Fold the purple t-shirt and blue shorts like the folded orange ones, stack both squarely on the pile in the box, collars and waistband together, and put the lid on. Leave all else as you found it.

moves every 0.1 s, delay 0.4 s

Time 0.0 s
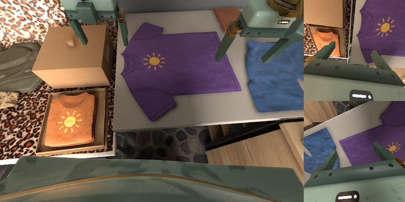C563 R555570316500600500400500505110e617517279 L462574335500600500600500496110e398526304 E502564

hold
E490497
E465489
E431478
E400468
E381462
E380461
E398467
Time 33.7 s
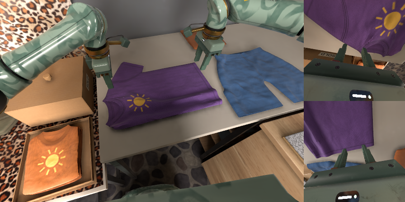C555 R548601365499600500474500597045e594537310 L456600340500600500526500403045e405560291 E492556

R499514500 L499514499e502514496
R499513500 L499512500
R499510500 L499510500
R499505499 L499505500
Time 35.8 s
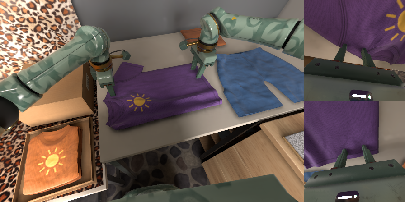C555 R547614365500600500474500597045e592543311 L455613340500600500526500403045e406569289 E492556

R501503497500500500495 L500503497500500500495
R501503496 L500503496
R501503496499500500495 L501503497500500501495
R501503496 L501503497
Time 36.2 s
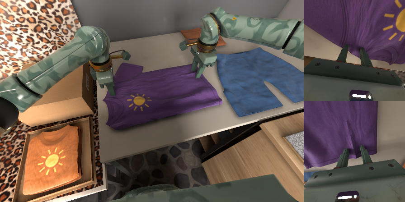C555 R548614365500600501474499597035e593543310 L455613340500600501526501403035e406569289 E492556

R501502497500500500495 L501503497499500500495
R501503496 L501502496
R501503497500500500495 L501503497500500500495
R501503496 L501503497
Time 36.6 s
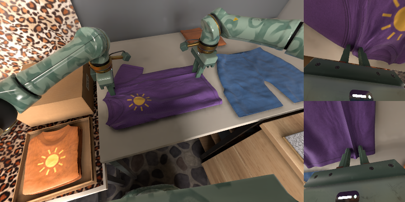C555 R548614363500600500474500597025e594543310 L455613339500600501526501403025e405569288 E492556

R502503497499500500493 L501503496500500500493
R502503496 L501503496
R501503497499500500497 L500503497499500500497
hold
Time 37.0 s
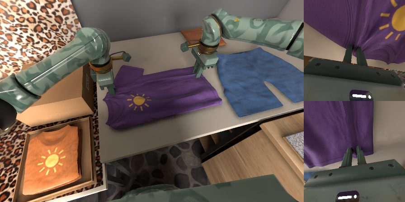C555 R548614363500600501474499597015e595543309 L455613338500600501526501403015e405569288 E492556

hold
hold
R501503498500500499497 L500503499500500500497
hold
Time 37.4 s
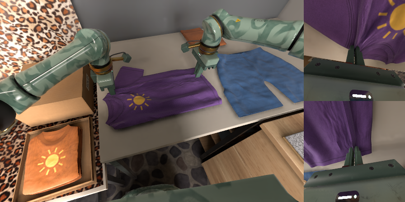C555 R548614362500600500474500596004e595543309 L456613337500600501526501403004e404569288 E492556

hold
hold
hold
R501497498 L500497498
R501492497 L501492496499500501500
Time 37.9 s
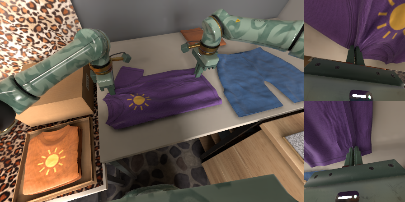C555 R548614362500600501474499596004e595543309 L456613337500600501526501403004e404569288 E492556

R501487496 L501487496
R501484495 L501484495
R501484494 L501484495
R502484494 L501484494
R502483494499500501500 L501483493
R502482493 L502482493
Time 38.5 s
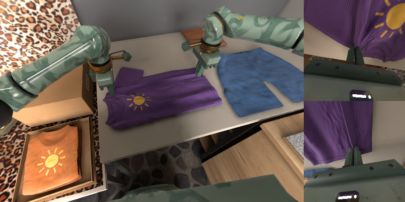C555 R549610360501600501474500596004e597540308 L456609335499600500526500403004e403565289 E492556

R502481492 L502482492
R502481491 L502481491499500500500
R502482490 L502481490
R503482490 L503481490
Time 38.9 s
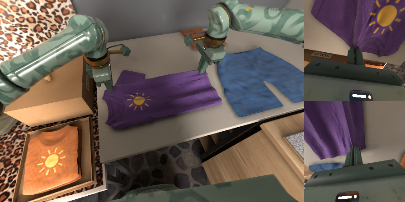C555 R549603358500600500474500597004e600537306 L456602333500600500526501403004e401560290 E492556

R503481489 L503482489
R504481488 L503482488e497487501
R504482486 L503481486e497487500
R504482485 L503481485
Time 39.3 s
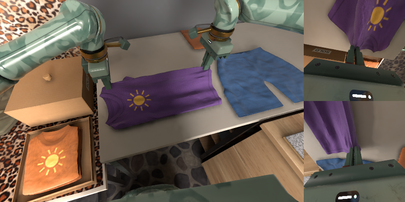C555 R550595354500600500474500597004e603533304 L458594329500600500526500403004e399553290 E492556

R504482483 L504483484
R504483483 L505484483
R505485483 L504485483
R505487483 L504486483
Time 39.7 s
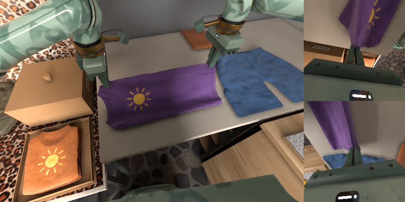C555 R552587349499600500474500597004e607529301 L459586324500600500526500403004e398547291 E492556

R505488483 L504487484
R505489483 L504489484
R504490484 L504490483
R504491484 L504491483
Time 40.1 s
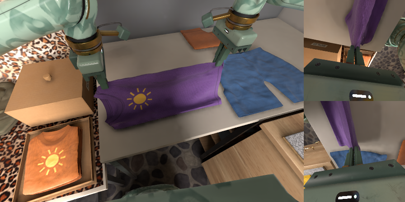C555 R554580342499600500474500597004e611527297 L461580317500600500526500403004e397540290 E492556

R504491484 L504491484e501491500
R505492484 L504492485e503494501
R504493484 L504493485
R504494485500500499500 L504495485
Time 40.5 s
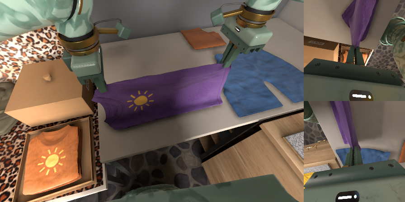C555 R555576335499600500474500597004e614526292 L463575310500600500526500403004e396535290 E492556

R504495487 L503495486
R503497488 L503496488
R502498493 L502498493
R501499497 L501499497
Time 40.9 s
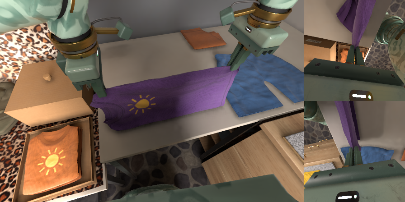C555 R557572328499600500474500597004e618525289 L464572304500600500526500403004e396532290 E492556

hold
L499499500500500501500
hold
L500500499
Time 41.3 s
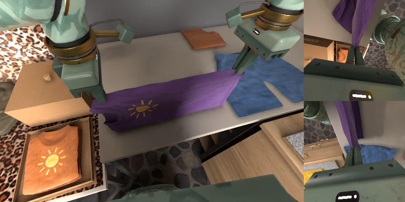C555 R558571325500600500474500597004e619525287 L466571300500600500526500403004e396530290 E492556

L500500499
hold
hold
hold
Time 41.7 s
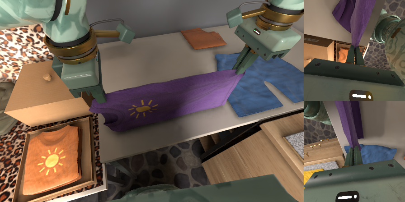C555 R558571324500600500474500597004e619525287 L465570300499600500526500403004e397530290 E492556

hold
hold
hold
hold
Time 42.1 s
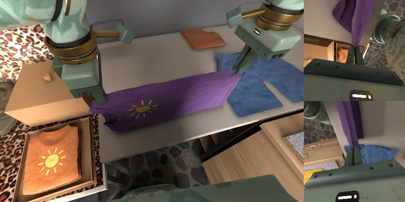C555 R558571324500600500474500597004e619525287 L466570299499600500526500403004e397530290 E492556

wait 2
R499501502498500500500 L499502502499500499500
R498503505497500499500 L499504505497500499500
R497505507497500499500 L498505507497500499500
R498505507497500499500 L498505506497500499500
R498505506497500499500 L498505506497499499500
R498506507497500499500 L498506507496499499500
R498506508496500499500 L498507508496500498500
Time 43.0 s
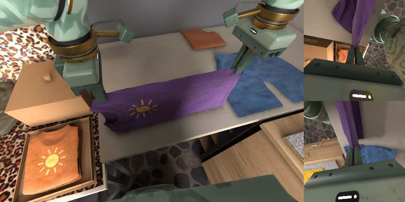C555 R558573326501600496474504597004e617525289 L465572301500600496526496403004e396532290 E492556

R497506508496500499500 L498507508496500498500
R497507508496500499500 L498507508496500499500
R497508508496500499500 L498507508496500499500
R498508508496500499500 L498508508496500498500
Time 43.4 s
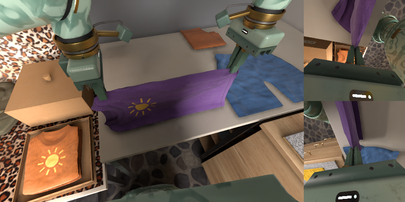C555 R557575330502600491474510596004e614525293 L464575305502600491526490404004e396536290 E492556

R498509508496500499500 L497509508496500498500
R497509508495500499500 L497509508496500499500
R497509509495500498500 L498509509496500499500e504512502
R498510509496500498500 L498510509496500499500
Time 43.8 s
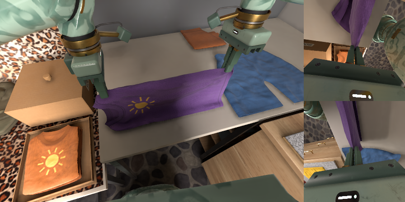C555 R556579333504599484475516595004e610526297 L463578308505599484526484405004e396539290 E492556

R497511509496500499500 L497511509495500499500
R497510509496500499500 L497511508495500499500
R497510509495500499500 L498511509496500499500
R497511509495500499500 L498511509496500499500
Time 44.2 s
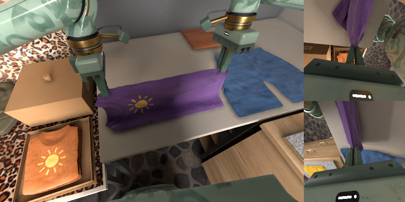C555 R555583337506597477475524594004e605526302 L462582312506597478525477406004e397544291 E492556

R498511509496500499500 L498511509495499498500
R498511509496500499500 L497510509495499498500
R497511509496500499500 L497510509496500499500
R497511509496500499500 L498511509497500499500
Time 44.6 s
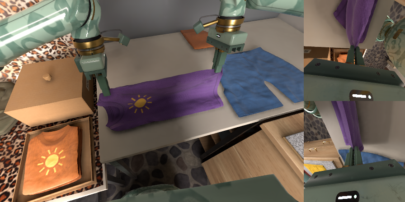C555 R553588341507595470476531592004e599528306 L461588316508595471525470408004e399547292 E492556

R497510509496500499500 L498511509497500499500
R497510509497500499500 L497510509496500499500
R497510509497500499500 L497510509496500499500
R498511509497500499500 L498510509497500499500
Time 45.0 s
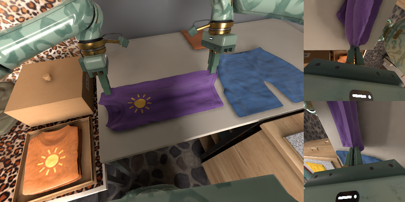C555 R552593346509593464476537590004e593530310 L460592320510593464524463410004e402550292 E492556

R498510509496500498500 L498510509497500499500
R497509508496500498500 L498509509497500499500
R497509508497500499500 L497509508497500499500
R498510508498500500500 L498509508497500500500
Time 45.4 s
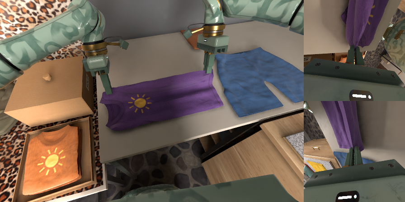C555 R551598350510591459477542588004e585533314 L459597325512591459524457413004e405553294 E492556

R498509508498500500500 L498509508498500500500
R498508508 L498508508
R497508508499500499500 L497508508499500499500
R497508507499500499500 L498507507
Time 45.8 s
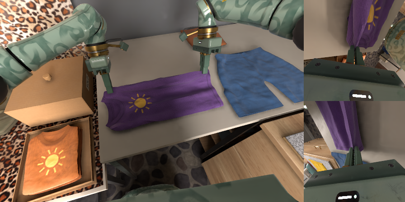C555 R550602354512588454478547585004e577536317 L458601329513588454523453415004e410554295 E492556

R498508507 L498507507499500500500
R498507507499500500500 L499506506
R498506507 L499506506
R498505506 L498505506500500500500
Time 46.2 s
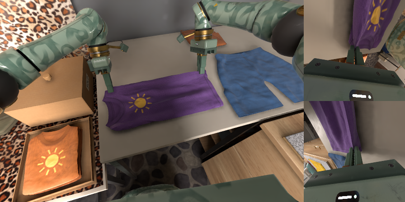C555 R549606357512587452478549584004e568539318 L457605332513587453522451416004e414556296 E492556

R499504506 L498504505
L499502503
R499501500
hold
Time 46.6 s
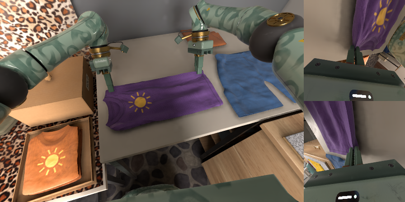C555 R548609360512587452478550584004e560544319 L456608335513587452522450416004e418557297 E492556

hold
hold
hold
hold
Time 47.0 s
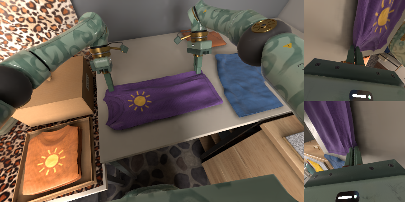C555 R548610361512587452478550584004e556546319 L456609336513587452522450416004e419557297 E492556

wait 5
R500499499500500500518 L500500499499500500518
hold
L500499500500500500500
hold
hold
hold
